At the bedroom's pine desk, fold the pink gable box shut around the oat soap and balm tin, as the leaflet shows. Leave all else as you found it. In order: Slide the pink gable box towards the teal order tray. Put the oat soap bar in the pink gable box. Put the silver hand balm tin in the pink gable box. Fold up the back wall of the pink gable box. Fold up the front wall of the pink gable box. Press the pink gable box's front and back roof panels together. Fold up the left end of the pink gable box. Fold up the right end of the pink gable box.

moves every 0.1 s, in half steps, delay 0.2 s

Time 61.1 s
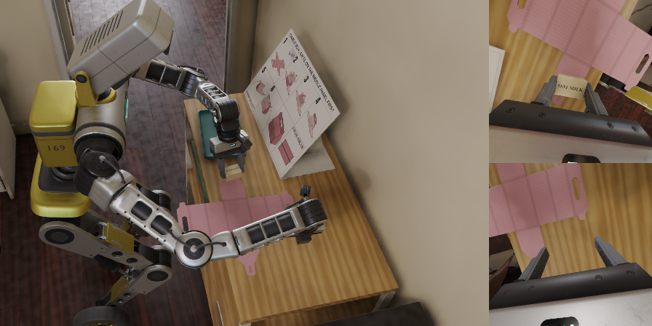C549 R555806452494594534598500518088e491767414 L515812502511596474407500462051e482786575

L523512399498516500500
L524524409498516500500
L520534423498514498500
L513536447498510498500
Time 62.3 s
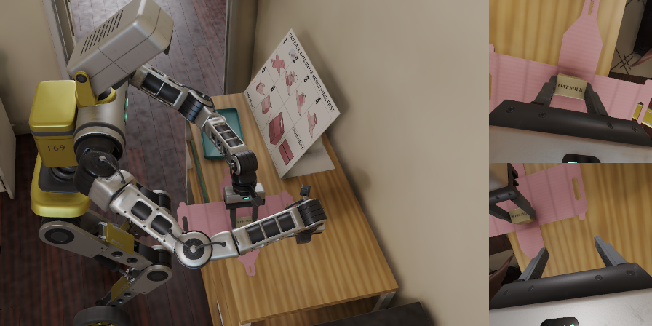C549 R555806452494594534598500518088e491767413 L523824469505596471402500482051e484781547

R500500500500500500460
R500500500500500500469
hold
hold
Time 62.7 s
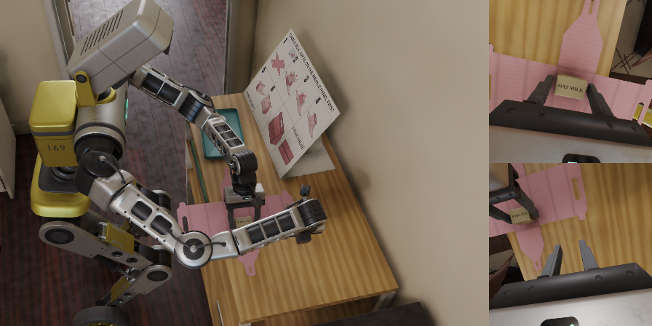C549 R555806452494594534598500518019e491767413 L523824469505596471402500482065e484781547

L500486500
L500464500
L499444514500496500500
L494430536500492500500e512490533
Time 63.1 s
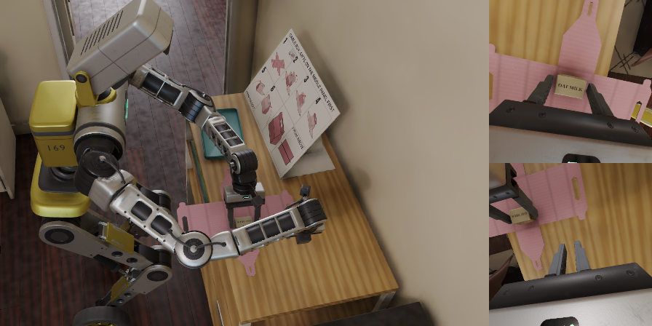C549 R555806452494594534598500518017e491767413 L523822469505596471402500482065e484780547

L487440565500486500500e507506558
L482470589498480498500e498524584
R502504510 L481492603498476498500e487534597
R507510528496500500500 L479500609498474500500e479532597
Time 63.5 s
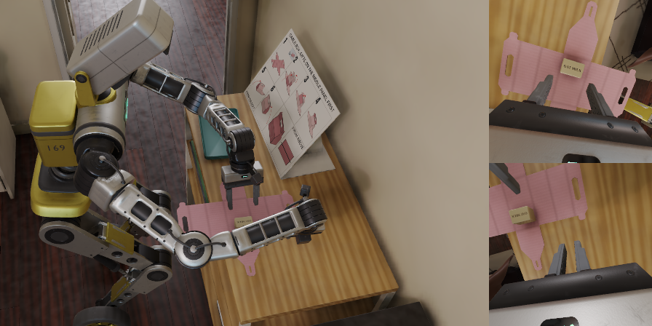C549 R555806452494594534598500518017e491767413 L521809480508595471403501474065e486779555

R510520552494500498500 L477500609498474500500e471528596
R514530573492500498500 L477500609498474500500e464524592
R516536587490500498500 L477500609500474500500e460520590
R518536591490500498500 L479502609500474500500
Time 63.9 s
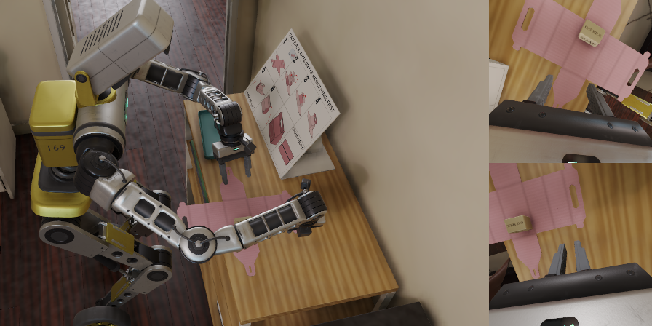C549 R557810460494595531598500518017e493768417 L516808503516594471410501456065e482786576

R518532587490500496500 L479500609498474500500
R516528577492500496500 L477500609498474500500
R513524561494500498500 L477500609498474500500
R508516540494500498500 L479500609498474500500
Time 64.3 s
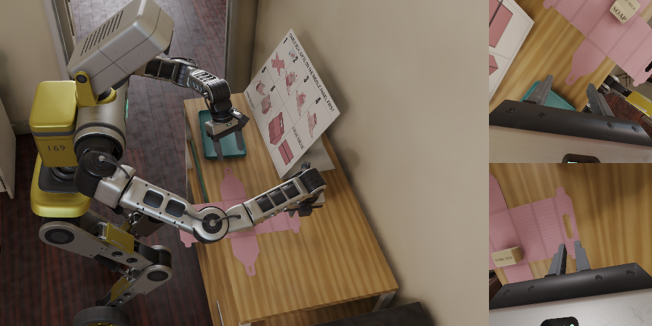C549 R561817479496597523598500518017e498769432 L511808527522594473421501439065e471789596

R505508522 L477500609498474500500
L477500607500474498500
L479500605500474498500
L479502603498476500500e405460563
